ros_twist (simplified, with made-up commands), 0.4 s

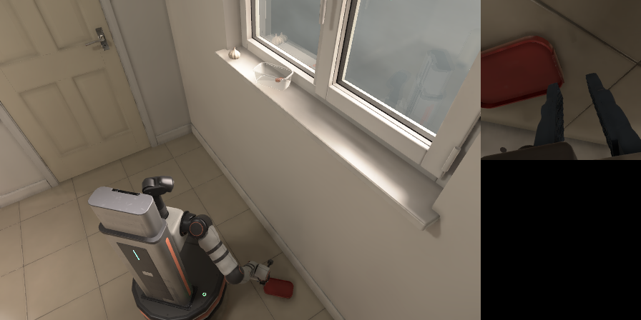R 136 -448 74, 21 1 -98, -3 100 0, 30. Camera -607 -604 1833, 67 22 -71, 25 -97 -6

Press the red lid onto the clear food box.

twist: {linear: {x: -0.003, y: -0.012, z: -0.039}, angular: {x: 0.00, y: 0.00, z: 0.00}}
gripper: {position: 0.030}
